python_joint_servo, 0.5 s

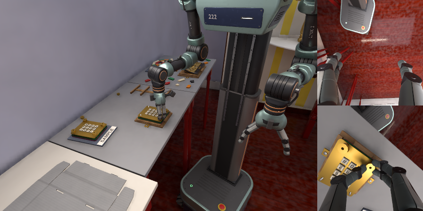R joints -21 -1 112 -1 -91 -59, 300 -232 53, 0 0 -100, 52 86 0, 11, tips 0 -16 145, 12 12 147, -12 12 146. L joints -28 5 128 4 -99 -75, 262 250 115, 0 0 -100, -21 98 0, 126, tips 0 75 145, 12 -74 147, -12 -74 147. Torso joints 924. Base. Camera 875 346 621, -60 -61 -53, -69 72 -6
right.servo_j([-0.363, -0.023, 1.947, -0.022, -1.585, -1.037])
right.gripper.move(0.011)
right.move_thumb(0.000, -0.016, 0.145)
right.move_index(0.012, 0.012, 0.147)
right.move_middle(-0.012, 0.012, 0.146)
left.servo_j([-0.490, 0.079, 2.228, 0.069, -1.736, -1.309])
left.gripper.move(0.126)
left.move_thumb(0.000, 0.075, 0.145)
left.move_index(0.012, -0.074, 0.147)
left.move_middle(-0.012, -0.074, 0.147)
torso.move(0.924)
base.move(0.000, 0.000, 0.000)

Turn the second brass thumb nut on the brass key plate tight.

right.servo_j([-0.366, -0.027, 1.950, -0.029, -1.580, 0.085])
right.gripper.move(0.000)
right.move_thumb(0.000, -0.003, 0.140)
right.move_index(0.012, 0.002, 0.143)
right.move_middle(-0.012, 0.004, 0.143)
